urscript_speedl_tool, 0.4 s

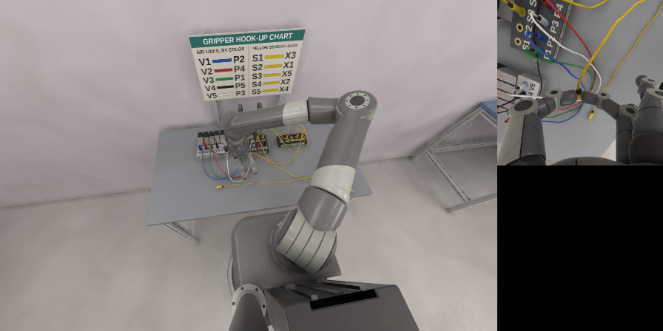R -44 774 513, 4 99 11, 46 8 -88, 5, tips 0 -17 158, 30 104 172, 0 11 161, -30 104 172. Base. Camera 1763, 0 86 52, 100 0 0

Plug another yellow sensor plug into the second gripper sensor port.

speedl(in_tool([0.118, -0.158, 0.019, 0.08, 0.64, -0.34]), a=5)
rq_move(255)
set_thumb([0.000, 0.005, -0.005])
set_index([0.000, -0.005, 0.002])
set_middle([0.000, -0.005, -0.006])
set_ring([0.000, -0.005, 0.003])
set_base([0.000, 0.000, 0.000])
